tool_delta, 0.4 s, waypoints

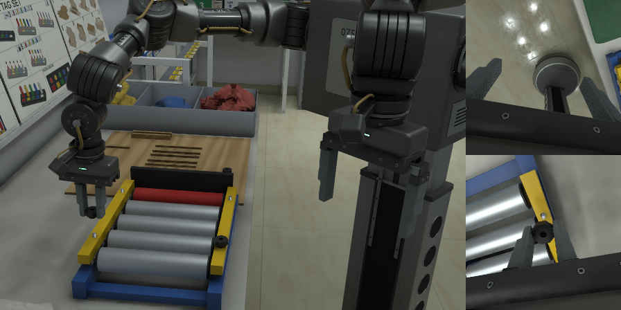R -274 544 959, 0 100 0, -98 0 20, 27. L 178 320 591, 0 100 0, -68 0 73, 110. Base. Camera 691, 1 39 92, 100 -3 0

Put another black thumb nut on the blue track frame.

R499499525500500500474 L500500500 B500500500
